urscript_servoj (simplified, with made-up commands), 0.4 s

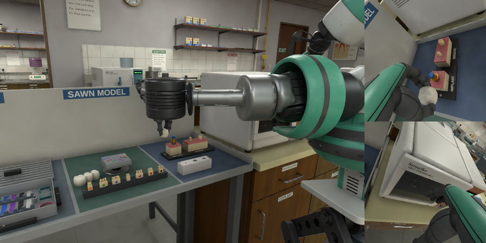R joints 118 35 -76 120 -97 101 -96, 392 -30 333, 0 0 -100, 100 0 0, 96, tips 15 -12 123, 21 106 124, 4 106 125, -13 107 122, -28 104 102. L joints 59 88 -55 86 113 -60 -41, 478 491 130, -1 -1 -100, -86 52 0, 31, tips 15 -24 124, 24 -69 126, 6 -71 125, -10 -41 56, -22 -41 51. Torso joints 276. Base. Camera -468 551 411, 96 -14 -24, -14 -99 2
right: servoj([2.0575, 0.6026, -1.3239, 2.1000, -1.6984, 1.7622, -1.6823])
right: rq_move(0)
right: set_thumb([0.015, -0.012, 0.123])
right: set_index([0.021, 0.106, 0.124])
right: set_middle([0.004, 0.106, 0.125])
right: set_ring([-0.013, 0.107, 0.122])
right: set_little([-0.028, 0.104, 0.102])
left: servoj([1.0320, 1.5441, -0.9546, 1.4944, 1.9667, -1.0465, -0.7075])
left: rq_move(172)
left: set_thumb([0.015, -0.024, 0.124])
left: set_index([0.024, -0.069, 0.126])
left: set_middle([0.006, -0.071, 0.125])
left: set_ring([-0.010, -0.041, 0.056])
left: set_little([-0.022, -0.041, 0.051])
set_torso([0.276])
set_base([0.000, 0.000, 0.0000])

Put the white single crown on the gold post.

left: servoj([1.0828, 1.3699, -0.9235, 1.4325, 1.8501, -1.1111, -0.6703])
left: rq_move(210)
left: set_thumb([0.018, -0.051, 0.115])
left: set_index([0.022, -0.053, 0.121])
left: set_middle([0.006, -0.057, 0.120])
left: set_ring([-0.010, -0.043, 0.055])
left: set_little([-0.021, -0.041, 0.051])
set_base([0.000, 0.000, -0.0001])
